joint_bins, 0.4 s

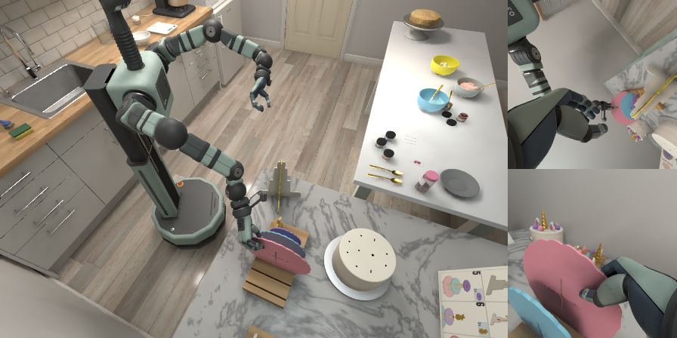R joints 124 44 5 83 49 23 70, 510 -628 191, 58 -29 -76, -37 -93 7, 1, tips 13 30 105, 18 44 106, 3 44 105, -11 43 103. L joints 116 1 24 59 -63 -39 -126, 556 -113 358, 45 -81 -38, 89 40 19, 19, tips 13 -23 105, 18 -55 105, 4 -55 105, -11 -56 102. Torso joints 816. Base. Camera 502 -957 1024, 0 62 -79, 100 -4 -3

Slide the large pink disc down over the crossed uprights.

130 128 128 129 129 128 128 0 131 150 116 127 114 120 129 122 125 129 123 125 128 128 128 129 128 128 128 63 128 128 128 128 128 128 128 128 128 128 128 128 128 128 128 128
